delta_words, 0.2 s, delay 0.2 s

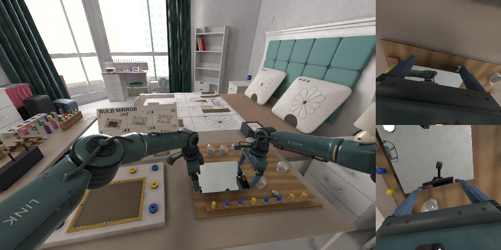R 262 502 454, -16 99 1, -9 -2 100, 110. L 31 502 434, 14 99 2, -9 -1 100, 110. Base. Head -6 29. Camera 1353, 0 49 87, 100 0 0

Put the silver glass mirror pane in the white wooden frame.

R left 56 up 34 near 12 ccw 1 tipleft 1 L left 43 up 34 near 13 tipright 1
